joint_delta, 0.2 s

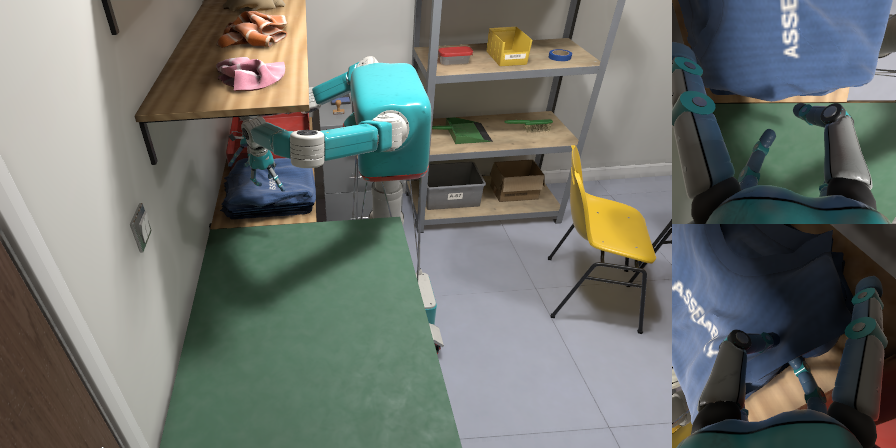R joints 55 29 -39 72 82 -78 128, 542 -85 79, 0 59 -81, -1 -81 -59, 14, tips 0 -15 121, 88 0 115, 0 12 120, -86 0 116. L joints 92 62 -86 104 -74 71 -76, 457 198 181, 0 -18 -98, -70 -70 13, 33, tips 0 23 123, 96 0 108, 0 -23 123, -93 0 111. Torso joints 477. Base. Camera 230 1699 1112, -1 -80 -61, -100 4 -4

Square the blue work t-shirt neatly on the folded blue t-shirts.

R500500500500500500500505t500499500i499500500m500503501r499500500 L500500500500500500500499t500500500i500500500m500500500r497500497 B500500500
